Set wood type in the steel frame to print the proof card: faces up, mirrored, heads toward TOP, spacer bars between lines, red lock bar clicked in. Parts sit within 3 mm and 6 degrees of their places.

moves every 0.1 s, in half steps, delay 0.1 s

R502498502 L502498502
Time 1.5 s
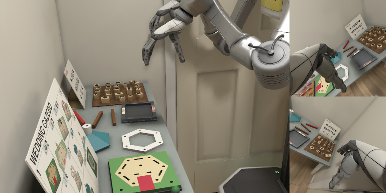C523 R521584630500600500400500500104t509490633i525612635m507613635r489613631e595603641 L512585524500600500600500500104t509510633i525388635m506387635r489387631e581571456

B501503502
L502498500 B505510508
B511519515
B516529522
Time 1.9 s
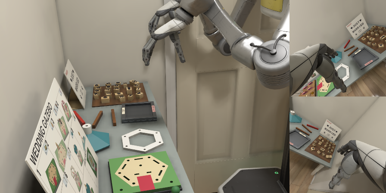C523 R519584627500600500400500498104t509490633i525612635m507613635r489613631e593603639 L512584520500600499600500502104t509510633i525388635m506387635r489387631e581571453

B520538529
R501498490 B523545535
B526551540
B529556544
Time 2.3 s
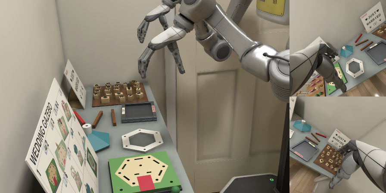C523 R505584596500600500401500489104t509490633i525612635m507613635r489613631e580603618 L508585489500600500599500511104t509510633i525388635m506387635r489387631e584571432

B530559546
B530560547
B530560546
B529557544
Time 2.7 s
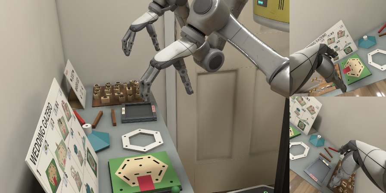C523 R492584550500600500403500475104t509490633i525612635m507613635r489613631e563603583 L510585444500600500597500525104t509510633i525388635m506387635r489387631e592571399

B527553541
B524547537
B521539531
B517531525
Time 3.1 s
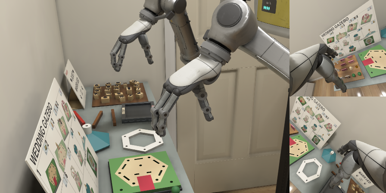C523 R486584508500600501407500464104t509490633i525612635m507613635r489613631e552603549 L516585405500600500593500536104t509510633i525388635m506387635r489387631e603571370

B512522518
B506512510
hold
hold
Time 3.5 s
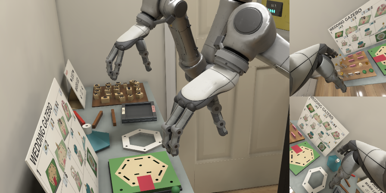C523 R485584493500600501409500460104t509490633i525612635m507613635r489613631e548603533 L519585391500600501591500541104t509510633i525388635m506387635r489387631e609571358

hold
hold
hold
hold
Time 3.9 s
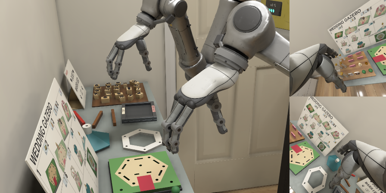C523 R484584494500600500409500460104t509490633i525612635m507613635r489613631e548603533 L519584393500600500591500540104t509510633i525388635m506387635r489387631e609571358

hold
hold
L502498504
R502508502e498508500 L502508502e498508500
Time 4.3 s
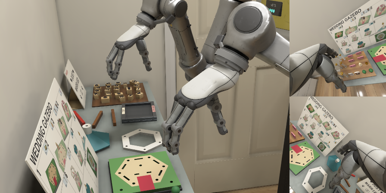C523 R485584494500600500409500460104t509490633i525612635m507613635r489613631e548603533 L519584392500600500591500540104t509510633i525388635m506387635r489387631e610571358

R502524500e498524500 L502524500e498524500
R500538500e498538500 L500538500e498538500
R500542502e500542500 L500542502e498544502
R502538502e498540498 L502536502e496542502
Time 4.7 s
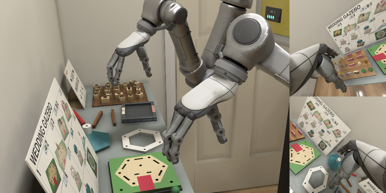C523 R484590493500600500409500460104t509490633i525612635m507613635r489613631e548607533 L519591392500600500591500540104t509510633i525388635m506387635r489387631e610576358

R502526502e496530498 L502524502e496530500
Re496512498
R502500502 L502500502
hold
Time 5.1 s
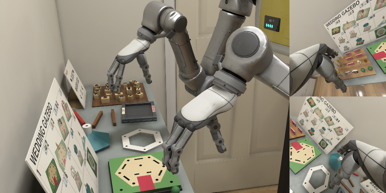C523 R484595493500600500409500460104t509490633i525612635m507613635r489613631e548614533 L519595392500600500591500540104t509510633i525388635m506387635r489387631e609582358

hold
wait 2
Ri498500500m499490500r500496501
Ri495500500m498463491r499475498
Ri493500500m499442467r499439478
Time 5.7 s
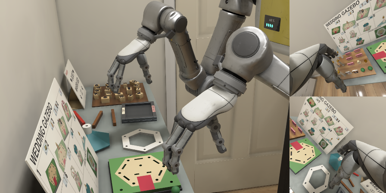C523 R484595493500600500409500460104t509490633i524612635m506610635r489612632e548614533 L519596392500600500591500540104t509510633i525388635m506387635r489387631e610582358

Ri494500499m501451451r500439450
Rr502465446
Rm501494483r502491466
hold
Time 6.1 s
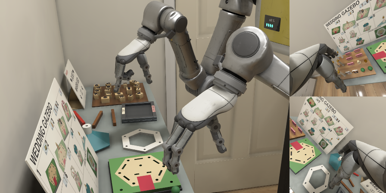C523 R485595494500600500409500460072t509490633i517608635m506548589r488544584e548614533 L519596392500600500591500540104t509510633i525388635m506387635r489387631e610582358

Rm500499494r500500496
R500500504t501504501i500501500
R497504510t501508501i499497500e495500516
R495508520500502500500t502510501i500494500e493502534
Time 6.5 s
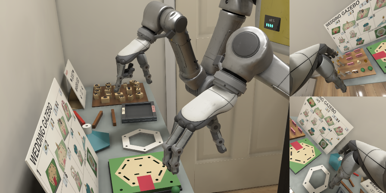C523 R484595494500600500409500460071t509490633i517608636m506547582r489543572e548614533 L519596392500600500591500540104t509510633i525388635m506387635r489387631e610582358

R490516529500504500500t502510500i500491500e496500552
R483522537500506500500t502509500i500491500e497498570
R481526543498508500500t502509500i500490500e503498570
R481530545498508500500t502509500i500491500
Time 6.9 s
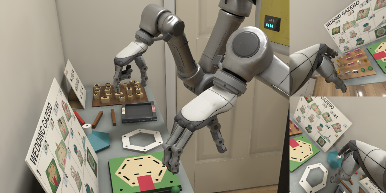C523 R482598499500600501407501462052t511504634i516598636m506547580r489544572e547614544 L519596392500600500591500540104t509510633i525388635m506387635r489387631e610582358

R481530545500506502500t502510500i500491500
R478530547500506502500t502509500i500491500
R478530547500508500500t502509500i500490500
R481532545500508500500t501508500i500489499
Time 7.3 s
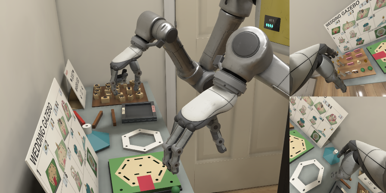C523 R477605509500600500406500467034t513516634i516585636m506547580r489544572e551614554 L519596392500600500591500540104t509510633i525388635m506387635r489387631e610582358

R481532545500508502500t501507500i500489499
R478532547500508502500t501508500i499494500
R478534547500506500500t502509500i500496500
R478534547500506502500t501503500i500495500
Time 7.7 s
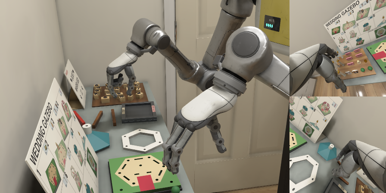C523 R472612518501600500404501472018t514525634i516574635m506546580r489544572e556615559 L519596392500600500591500540104t509510633i525388635m506387635r489387631e610582358

R481536545500508502500t501504500
R481538545500508502500t500503499i500495499r500500499
R479538545502508502500t500499500i500499500r501500500
R479540545502506500500t500499500
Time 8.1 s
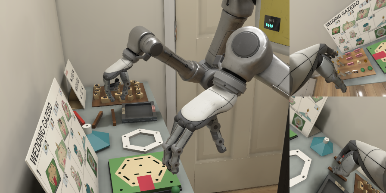C523 R467620528500600500403500477010t515532634i517569635m506546580r489544571e560615564 L519596392500600500591500540104t509510633i525388635m506387635r489387631e610582358

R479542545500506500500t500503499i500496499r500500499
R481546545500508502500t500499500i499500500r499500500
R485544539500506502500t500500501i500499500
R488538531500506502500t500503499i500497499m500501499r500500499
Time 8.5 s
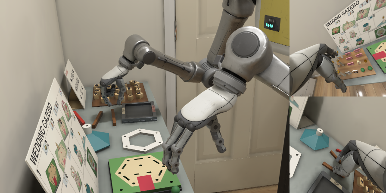C523 R462630538501600500402501482008t516532633i517567635m506546580r489544571e562615568 L519596392500600500591500540104t509510633i525388635m506387635r489387631e609582358

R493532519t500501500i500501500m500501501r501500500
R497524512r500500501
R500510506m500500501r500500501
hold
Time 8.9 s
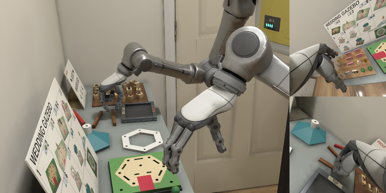C523 R460637543500600500401500485009t516533634i517568635m506547580r489544571e565615569 L519596392500600500591500540104t509510633i525388635m506387635r489387631e609582358

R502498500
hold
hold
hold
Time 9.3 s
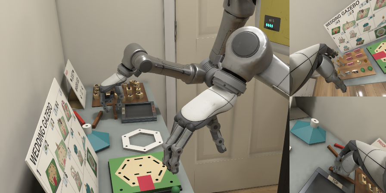C523 R460638543500600500401500485010t516532634i517569635m506547580r489544571e565615569 L519596392500600500591500540104t509510633i525388635m506387635r489387631e609582358

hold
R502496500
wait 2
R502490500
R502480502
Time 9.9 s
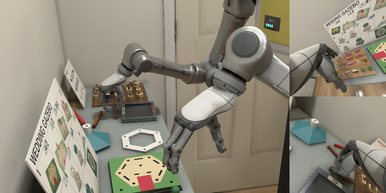C523 R460638543500600500401500485010t516532634i517569635m506547580r489544571e565615569 L519596392500600500591500540104t509510633i525388635m506387635r489387631e609582358

R501472508
R501470516
R500480532
R501492544
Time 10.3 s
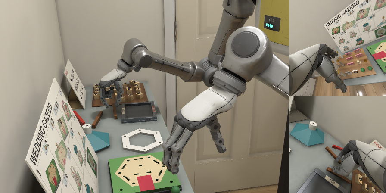C523 R460633544500600500401500485010t516532634i517569635m506547580r489544571e563614570 L519596392500600500591500540104t509510633i525388635m506387635r489387631e609582358

R500498548
R501498544500498500500
R499508536
R500518524
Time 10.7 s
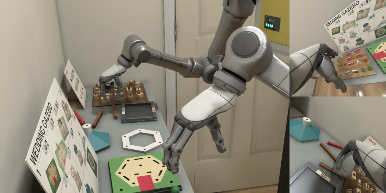C523 R460632554500600500401500484010t516532634i517569635m506547580r489544571e564612576 L519596393500600500591500540104t509510633i525388635m506387635r489387631e609582358

R501520512
R502518504
R504514500
R502510500
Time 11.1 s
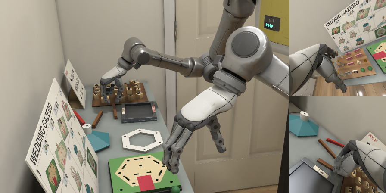C523 R459636557500600500401500484010t516532634i517569635m506547580r489544571e566612578 L519596392500600500591500540104t509510633i525388635m506387635r489387631e609582358

R502504500
hold
hold
hold
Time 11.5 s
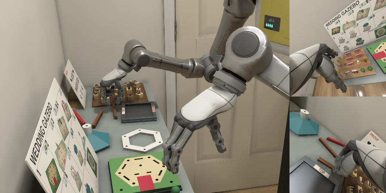C523 R460638557500600500401500484010t516532634i517569635m506547580r489544571e566612577 L519596392500600500591500540104t509510633i525388635m506387635r489387631e609582358

R502508498
R502520498
R502530500
R502532500t500501500i500499500
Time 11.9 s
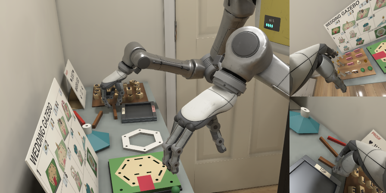C523 R460640557500600500401500484010t516532634i517569635m506547580r489544571e567612577 L519596392500600500591500540104t509510633i525388635m506387635r489387631e609582358

R502520500t501504500i500496500
R502508500
Rt500504500i500495500
Rt500503500i500495500
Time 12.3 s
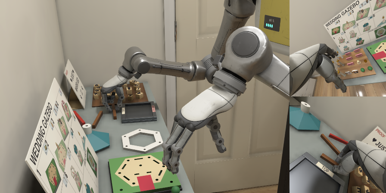C523 R460645557500600500401500484004t516536634i517565635m506547580r489544571e568613576 L519596392500600500591500540104t509510633i525388635m506387635r489387631e609582358

Rt501503500i501495500
Rt500501500i500498500
Rt500504499i501496499r500500499
Rt500508498i501492497m500500497r500500497
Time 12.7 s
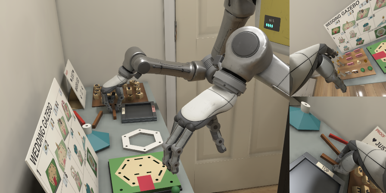C523 R460645557500600500401500484002t516537634i517562636m506547580r489544571e568613576 L519596392500600500591500540104t509510633i525388635m506387635r489387631e609582358

R502494500t501511496i502489495r500500497
R502470500t501511496i502490496m500500496r500500497
R502444500t501512496i502489496m500500497r500500497
R512440497502502500500t501511497m500500497r500500497
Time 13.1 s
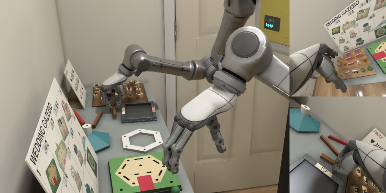C523 R460641557500600500401500484000t517538634i518561635m507547576r489544568e568613576 L519596392500600500591500540104t509510633i525388635m506387635r489387631e609582358

R527450492504504500500t501511497i501489497m500500497r500500497
R547470487506506500500
R564488481508506501500t501511497m500500497r500501497
R570498479510508501500
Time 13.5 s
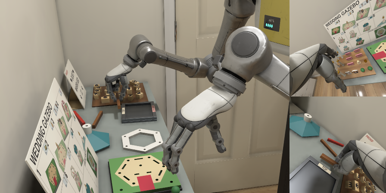C523 R467632555499600504401500487000t517538634i517561636m507547573r489544564e570613577 L519596393500600500591500540104t509510633i525388635m506387635r489387631e609582358

R568502481510508499500t501511497i502489496m500500497r500501497
R553506486506506498500
R535512489504504498500t501512496m500500497r500501499
R519516493
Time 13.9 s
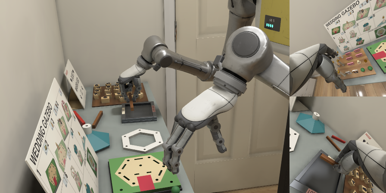C523 R479633552499600509400500493000t516538634i518561636m507548570r489545561e581616573 L519596392500600500591500540104t509510633i525388635m506387635r489387631e609582358

R508514499
R504510502
R502506502
hold
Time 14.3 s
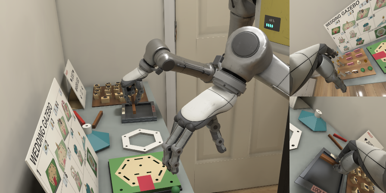C523 R481636551500599510400500493000t517538634i518561636m507548568r489546561e584616572 L519596392500600500591500540104t509510633i525388635m506387635r489387631e609582358

hold
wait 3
R502502502500504502500
R502508504500506502500
R502514502
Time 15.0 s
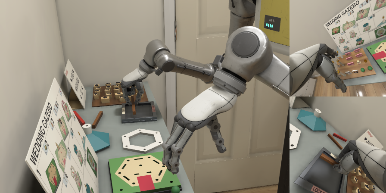C523 R480636551499599510400500494000t517538634i518561636m507548568r489546561e584616571 L519596392500600500591500540104t509510633i525388635m506387635r489387631e609582358

R502516502500502500500
R502516500
R502512498496500502500
R502510500492500501500
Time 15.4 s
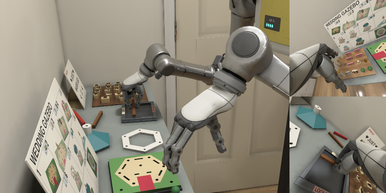C523 R480640551500600510400500496000t517538634i517561636m507548568r489546561e586617570 L519596392500600500591500540104t509510633i525388635m506387635r489387631e609582358

R502510504490500499500
R502508504488500499500
R502506504490500499500t501508498i501492497m500501499r500501499
R502504502494500500500t500503499i500497499m500501500r500501500
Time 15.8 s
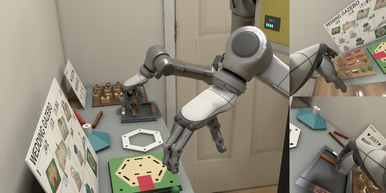C523 R481642552500600502400500496000t517538634i517561636m507548568r489546561e587616571 L519596392500600500591500540104t509510633i525388635m506387635r489387631e609582358

Rt500499500i500501500m500499500r500499500
Rm500499500r500499501
Ri500501500
Rt500499500i500501500
Rt500497500i500503500
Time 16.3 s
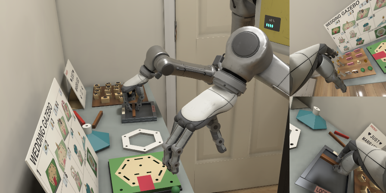C523 R481643552500600500400500496003t516536634i517563636m507548568r489546561e588616571 L519596392500600500591500540104t509510633i525388635m506387635r489387631e609582358

Rt499494500i499507500m500500502r500499503
Ri499506500m500499508r500499506
Rt500498500m500500506r500498507
Rm500500503r500499506
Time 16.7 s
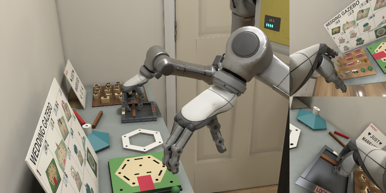C523 R481643552500600500400500496011t515531634i517569636m507547573r489544566e588616571 L519596392500600500591500540104t509510633i525388635m506387635r489387631e609582358

Rt500501500m500500502
Rr500500502
Rm500500502
Rm500500502r500500501
R502494502m500500502
R502470502m500500502
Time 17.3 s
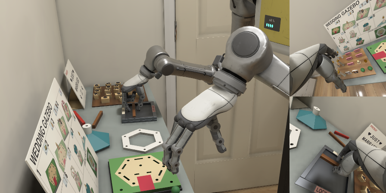C523 R481643552500600500400500496010t515532634i517570636m507547576r489543571e588616571 L519596392500600500591500540104t509510633i525388635m506387635r489387631e609582358

R498444500m500500502
R486444495500502500500m500500502
R471460490500504500500m500501502
R447480482500508500500
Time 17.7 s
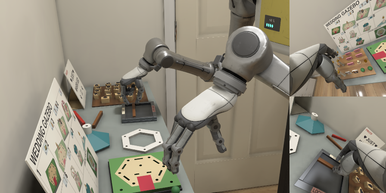C523 R479634551500600500400500497010t515532634i517570636m507546579r489543571e583616572 L519596392500600500591500540104t509510633i525388635m506387635r489387631e609582358

R426494474500510500500
R412498469500512500500
R408498469500512500500
R412496469500512500500
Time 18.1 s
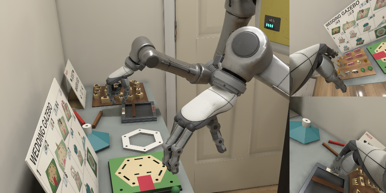C523 R464632547500600500400500504011t515532634i517570636m507547580r489543571e567616566 L519596392500600500591500540104t509510633i525388635m506387635r489387631e609582358

R420498474502512502500
R439506479502508502500
R461516487500506502500
R482520495
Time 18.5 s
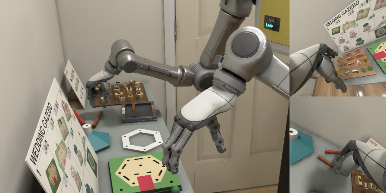C523 R447633541501600500401501512011t515532634i517570636m507547580r489543571e551613558 L519596392500600500591500540104t509510633i525388635m506387635r489387631e609582358

R496520498
R502516500
R502510500
hold
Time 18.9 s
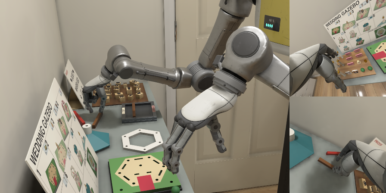C523 R444637540501600500401501513011t515532634i517570636m507547580r489543571e550613556 L519596392500600500591500540104t509510633i525388635m506387635r489387631e610582358

hold
hold
R504510502
R506520502
